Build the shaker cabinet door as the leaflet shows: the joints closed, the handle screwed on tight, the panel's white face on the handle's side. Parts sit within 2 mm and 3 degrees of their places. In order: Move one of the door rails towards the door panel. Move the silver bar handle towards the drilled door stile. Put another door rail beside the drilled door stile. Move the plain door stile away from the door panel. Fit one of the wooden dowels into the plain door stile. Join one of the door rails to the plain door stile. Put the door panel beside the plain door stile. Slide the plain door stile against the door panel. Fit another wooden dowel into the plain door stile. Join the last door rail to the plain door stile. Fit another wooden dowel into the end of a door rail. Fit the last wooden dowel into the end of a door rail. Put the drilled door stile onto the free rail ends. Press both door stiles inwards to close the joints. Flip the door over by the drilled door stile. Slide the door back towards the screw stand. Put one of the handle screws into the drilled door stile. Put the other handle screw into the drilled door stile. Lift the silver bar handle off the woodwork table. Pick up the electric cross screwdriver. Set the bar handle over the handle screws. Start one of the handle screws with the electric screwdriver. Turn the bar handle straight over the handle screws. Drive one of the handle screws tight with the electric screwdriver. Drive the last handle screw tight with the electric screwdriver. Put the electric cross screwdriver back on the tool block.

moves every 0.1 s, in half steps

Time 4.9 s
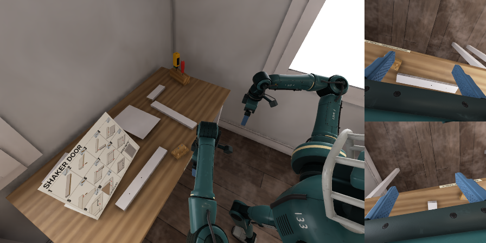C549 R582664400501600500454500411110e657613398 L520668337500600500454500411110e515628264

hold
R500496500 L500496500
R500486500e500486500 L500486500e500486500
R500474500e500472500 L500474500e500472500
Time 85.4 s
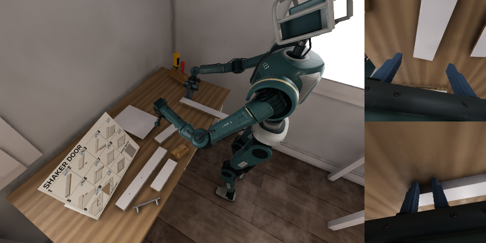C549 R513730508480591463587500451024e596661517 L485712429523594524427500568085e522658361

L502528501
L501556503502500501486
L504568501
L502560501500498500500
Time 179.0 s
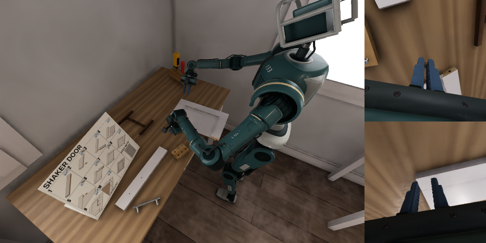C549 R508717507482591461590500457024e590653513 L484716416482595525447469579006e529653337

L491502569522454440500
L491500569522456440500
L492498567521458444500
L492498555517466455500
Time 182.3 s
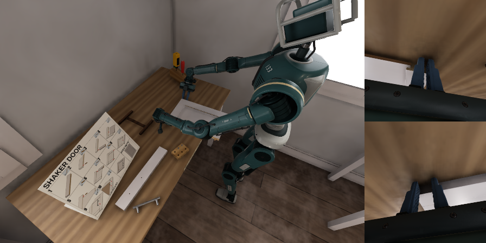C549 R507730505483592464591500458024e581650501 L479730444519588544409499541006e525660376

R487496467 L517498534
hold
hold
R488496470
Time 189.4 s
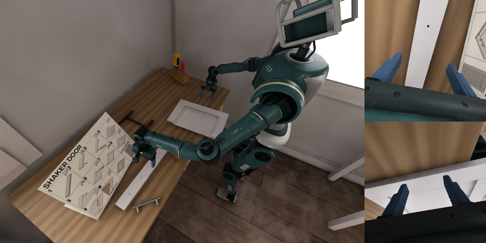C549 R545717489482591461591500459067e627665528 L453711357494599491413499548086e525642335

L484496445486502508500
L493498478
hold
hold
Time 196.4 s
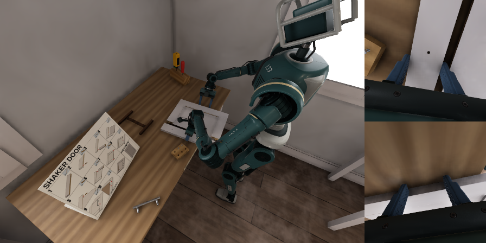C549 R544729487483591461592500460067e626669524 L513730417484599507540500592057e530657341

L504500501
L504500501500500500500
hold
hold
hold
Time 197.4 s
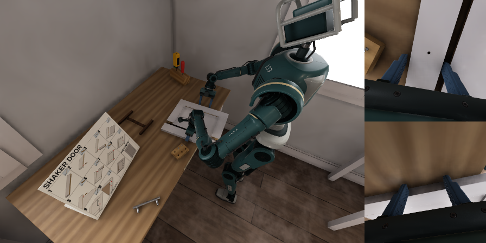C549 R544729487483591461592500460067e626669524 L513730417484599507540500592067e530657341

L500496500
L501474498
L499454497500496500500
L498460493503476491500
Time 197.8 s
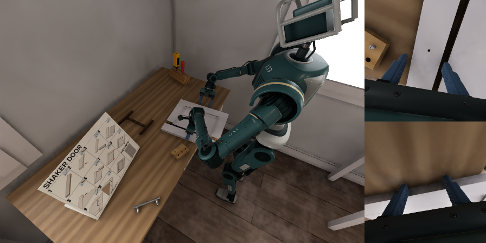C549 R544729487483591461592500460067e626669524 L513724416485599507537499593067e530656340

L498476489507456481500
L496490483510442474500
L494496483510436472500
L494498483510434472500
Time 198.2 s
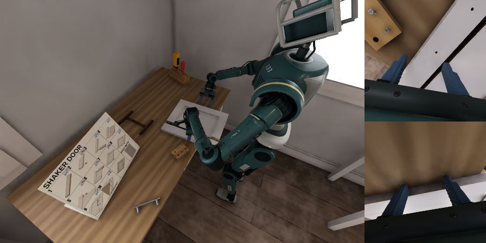C549 R544729487483591461592500460067e626669524 L512721413500599510494490599067e531654336

L494496483510434474500
L494494483510436474500
L493496485510436472500
L493496485512436473500
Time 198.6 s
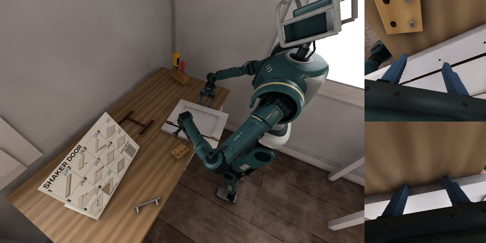C549 R544729487483591461592500460067e626669524 L511720410512597521447489584067e533654332

L491496484512434474500e513486471
L491494484510434474500
L490494486510438474500
L493496491508452479500
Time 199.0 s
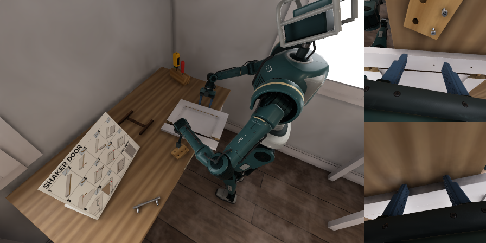C549 R544729487483591461592500460067e626669524 L509719406517592535413497550067e536651326

L494498493505468487500
L497500497503484493500
hold
hold
hold
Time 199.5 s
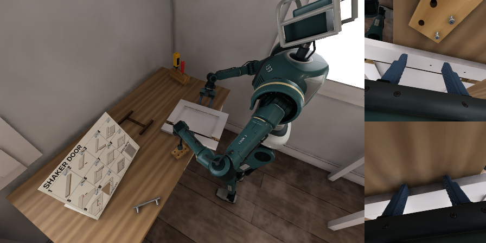C549 R544729487483591461592500460067e626669524 L508719406518591538409501540067e538651324

L502526501501500503500
L505550504
L506554507
L502538507
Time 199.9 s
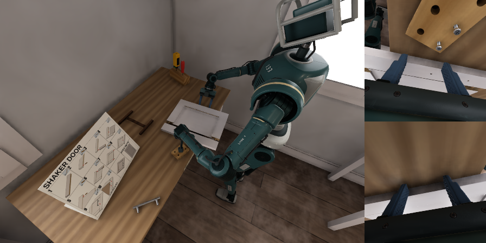C549 R544729487483591461592500460067e626669524 L509727407517591539409500540067e539654326

L502520507
L505506508
L505502510500498500500
L504500512
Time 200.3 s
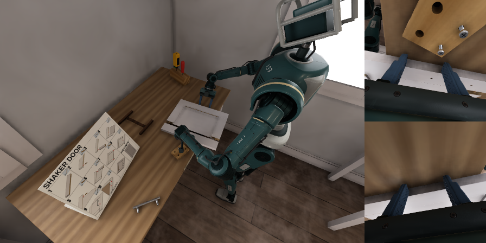C549 R544729487483591461592500460067e626669524 L510730408516591539408500540067e539656327

L504500512
L506500513
L508500518
L511500523
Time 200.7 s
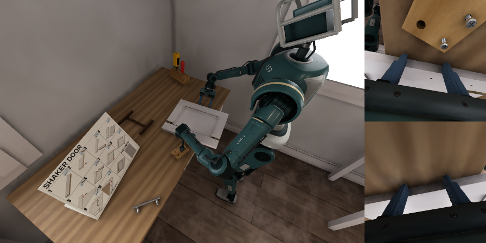C549 R544729487483591461592500460067e626669524 L511730411516591539408500540067e538657329

R496500492 L512498526
R494500483 L513498528
R489498472 L513498528
R485498465 L513498528
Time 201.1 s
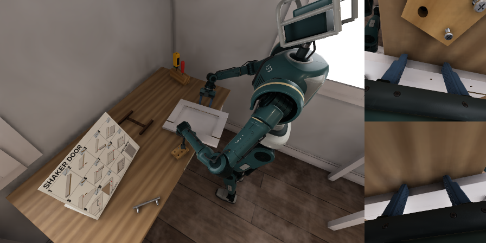C549 R544730487484592463592500460067e625669523 L511730413515592536408500540067e538658330

R485496460 L514498531
R486496458 L516498532
R484494458 L517498534
R483494455 L518496537
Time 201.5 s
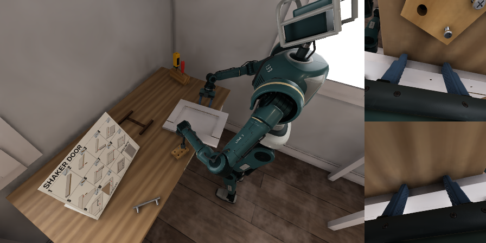C549 R544730487485593465592499460067e624669523 L511730413515593535408500540067e538658331

R481494453
R482494451
hold
R484494451
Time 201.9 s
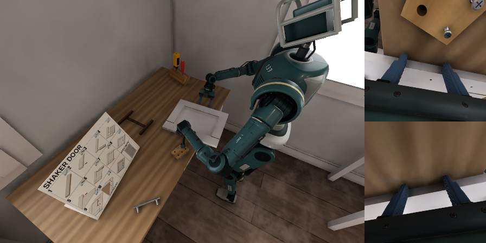C549 R543730487486593466592499460067e623669523 L511730413514593534408500540067e537658331

L519496539
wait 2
R483494449 L521496542
R482494446 L523496547
R480494444 L524496550
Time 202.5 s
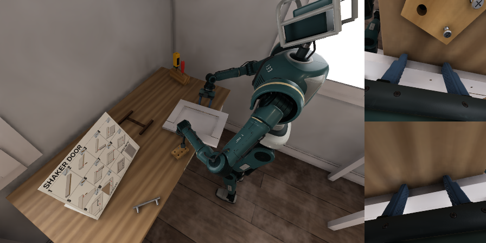C549 R543730486486593467592499460067e623669522 L511730413514593533408500540067e537658331

R479494441 L527496555
R478494438 L528496557
R479494437 L529496560
R479494437
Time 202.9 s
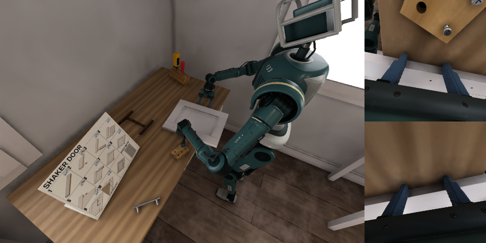C549 R543730486487594468592500460067e622669522 L511730414514594531408500540067e537659332

L530494558
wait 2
R478494434 L531494561
L532494563
R476494431 L534494564
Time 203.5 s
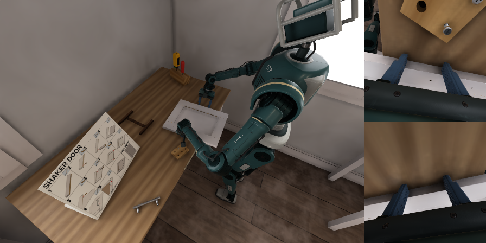C549 R543730486487594469592500460067e622669522 L511730414513594531408500540067e537659333

R475494429 L533494566
hold
hold
R500500500500500500500 L500500500500500500500
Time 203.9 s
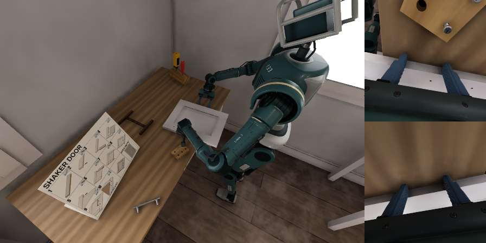C549 R543730486487594469592500460067e622669522 L511730414513595530408500540067e537659333

hold
hold
hold
hold
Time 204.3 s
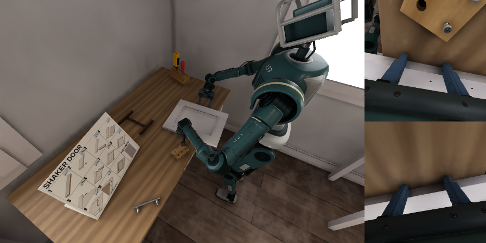C549 R543730486487595470592500460067e622669522 L511730414513595529409500540067e537659333

R504500495497504501500 L494500504503504499500
R509500493498508499500 L491500507501508498500
R512500490498512499500 L488500510500510500500
R513500488498512499500 L489500513502512501500
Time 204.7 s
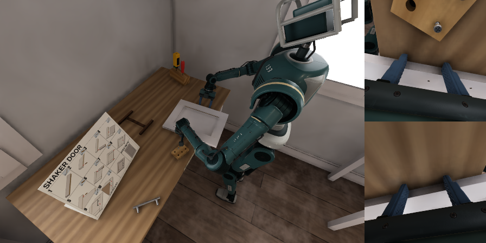C549 R544730486486594470590499456067e624669523 L509731414514595529410500544067e536659335

R511500487498512499500 L493498514502512501500
R511500487500510500500 L493498512502512501500
hold
R503500493497504501500 L502500507
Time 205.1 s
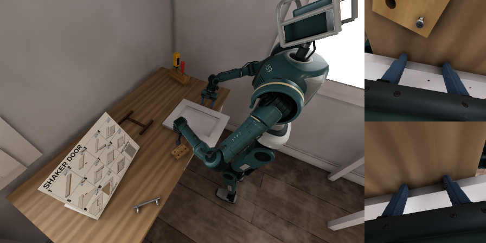C549 R547730484484595472587500451067e626670523 L507730416515595528413499550067e534660337

L504500506501502498500
hold
hold
R502480505 L499482497
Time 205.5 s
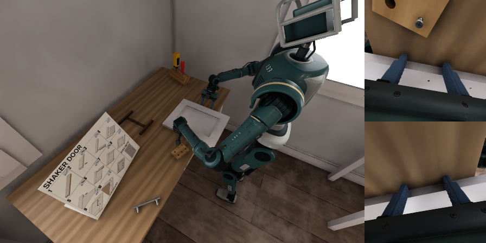C549 R547730484484594471587500450067e627670523 L507731416516595528413500550067e534660337

R506458513500500500493 L493464489502502501460
R504440518504496501500 L485442484499502502460
R498440516511490506500 L474430484495500502460
R490462522527474519500 L445436482485498507466
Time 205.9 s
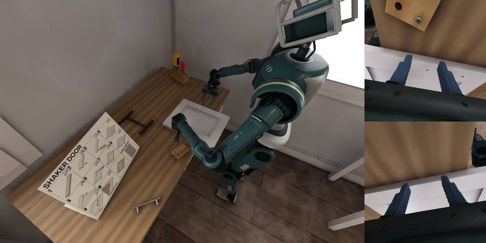C549 R547720487483595474588503453060e628667527 L504720413515595527414499550045e532655334

R483492528543458529500 L417452476476498512500
R479508528550450532500 L402462472470498517500
R475506527553450530500 L402464470470498517500
R478502526555450525500 L426472476476498512500
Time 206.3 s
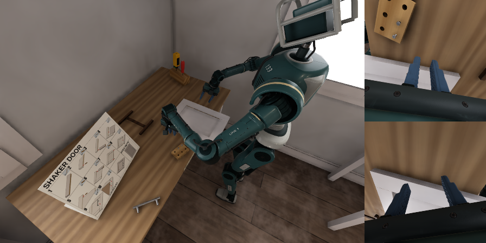C549 R543719493467594498594533490060e628664529 L485710408505600509413500549020e525650342

R480500525556450521500 L451480484484498509500
R479496522557450519500 L475490493
R482494521558450515500
R483490517562450512500
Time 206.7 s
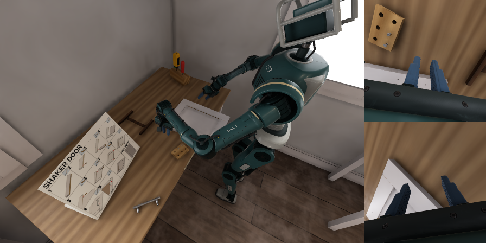C549 R539719498450584520583539540060e626662530 L478708405501600501412500548020e523649345

R484488515565452509500
R483486511564456507500
R484482509564456505500
R487480506565458503500
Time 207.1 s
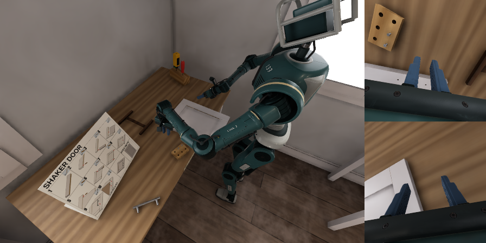C549 R536716500436567537560514578060e623660530 L478708405501600501412500548020e523649345

R488480504568460502500
R489480502568462500500
R490478498569462498500
R491476495572464495500
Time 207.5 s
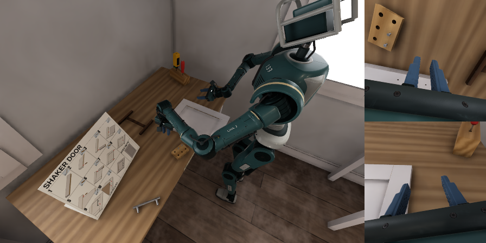C549 R533711500423546545535471589060e619659530 L478708405501600502412500548020e523649345

R492476493572470495500
R493476489572472495500
R494478487573472493500
R496478483573474493500
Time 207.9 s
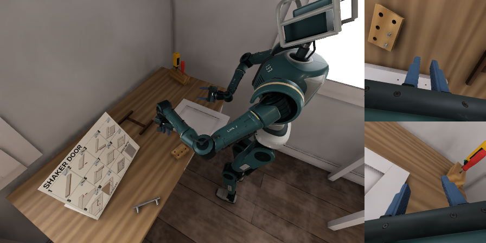C549 R532706498415525546514426566060e614657529 L478708405501600501412500548020e523649345

R496478482573476493500e467486492
R497478480575478494500e465484491
R498478478573480493500
R500484483557486496500
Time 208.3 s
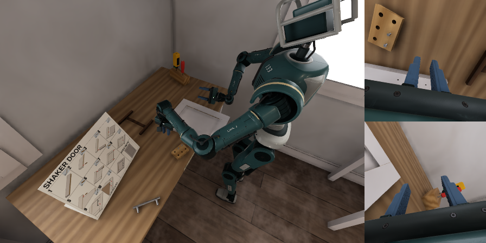C549 R531702494408505539503402519060e607654527 L478708405501600501412500548020e523649345

R500490489537490497500
R500494494520496499500
hold
hold
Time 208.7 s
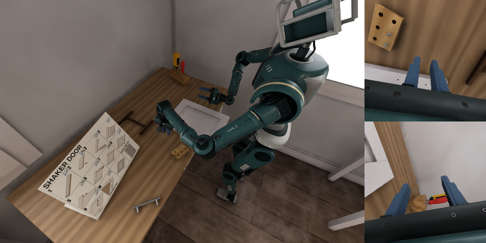C549 R531700492406499535501400501060e605653527 L478708406501600502412500548020e523649345

R500502500498500499500
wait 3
L499502502
hold
hold
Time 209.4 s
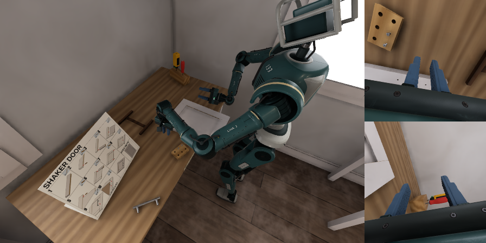C549 R531700492406500535501400502060e606653527 L478708406501600502412500548020e523649345

hold
B498501501
B492505503
B484511506
L501498496 B475517510
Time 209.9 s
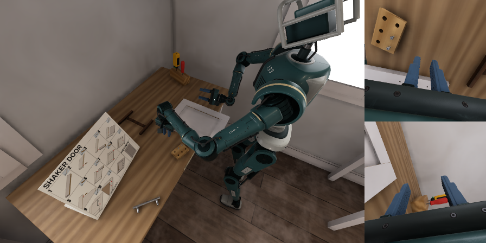C549 R532701489406500535501400502060e606653524 L480708402501600501412500548020e525649341

B466522513
R501498498 B459526516
B453530518
B449533520
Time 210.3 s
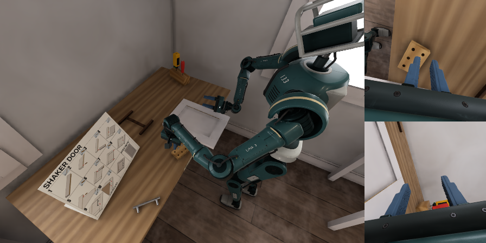C549 R538701467405500530501400502060e611653505 L490708377501600501410500544020e538649319

B447535521
B444536522
B445535522
B446534521
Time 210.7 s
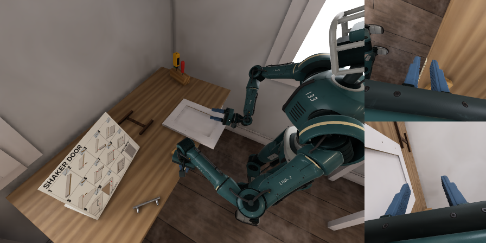C549 R549700437403500524501400502060e619653480 L507708344500600502407500538020e558649289

B449533520
B454530518
B460526516
B465522514
